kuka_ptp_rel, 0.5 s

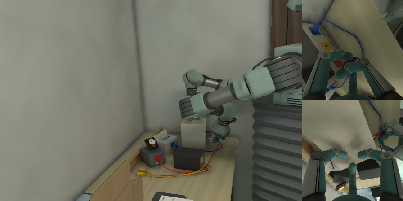R joints 63 -4 -44 59 94 -140 -58, 591 0 162, 0 0 -100, -91 43 0, 29, tips 0 -23 133, 19 11 133, -20 12 132. L joints 68 13 -105 103 57 -77 145, 475 -60 47, 41 -27 -87, -88 -36 -31, 16, tips 0 -28 100, 9 -3 132, -9 -3 131. Torso joints 432. Base. Camera -282 1076 625, 73 -65 -24, -68 -73 -8

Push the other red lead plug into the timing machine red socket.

R: PTP_REL {A1 -0.41, A2 -0.13, A3 -0.05, A4 -0.30, A5 -1.13, A6 1.04, A7 -0.92}
R: GRIP(28.7)
L: PTP_REL {A1 -0.87, A2 -1.24, A3 0.31, A4 -4.84, A5 0.23, A6 3.70, A7 -4.06}
L: GRIP(0.6)
